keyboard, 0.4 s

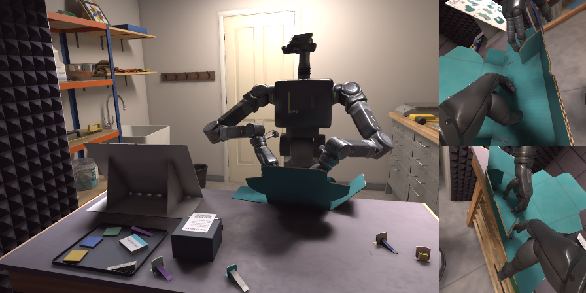R 203 465 1255, 0 100 0, 42 0 -91, 96, tips 15 -12 123, 23 105 125, 7 107 125, -10 41 66, -21 39 59. L 327 497 1119, 0 100 -1, 100 0 8, 49, tips 15 -15 124, 23 -77 125, 6 -82 125, -10 -41 64, -21 -39 58. Base. Camera 1414, -1 24 97, 100 4 0

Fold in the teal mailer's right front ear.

R> d11 f10 q4 L> z5
